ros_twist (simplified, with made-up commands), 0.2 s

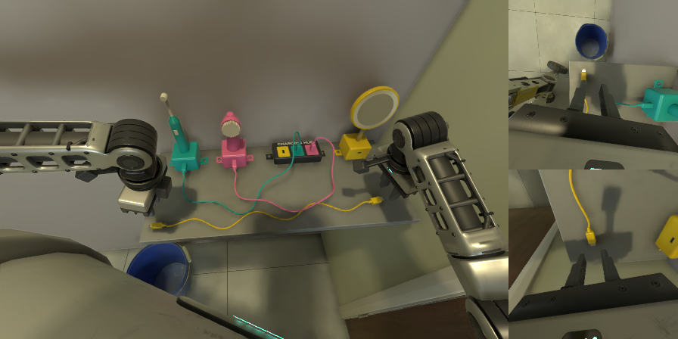R 499 -186 57, 16 -22 -96, 82 58 0, 28. L 251 325 77, -4 25 -97, 96 27 3, 24. Base. Camera 110 26 513, 57 21 -79, 35 -94 0

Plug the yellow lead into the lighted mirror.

right_twist: {linear: {x: 0.000, y: 0.000, z: 0.000}, angular: {x: 0.00, y: 0.00, z: 0.00}}
right_gripper: {position: 0.028}
left_twist: {linear: {x: -0.074, y: -0.001, z: -0.056}, angular: {x: -0.09, y: 0.02, z: 0.48}}
left_gripper: {position: 0.024}
cmd_vel: {linear: {x: 0.000, y: 0.000}, angular: {z: 0.00}}
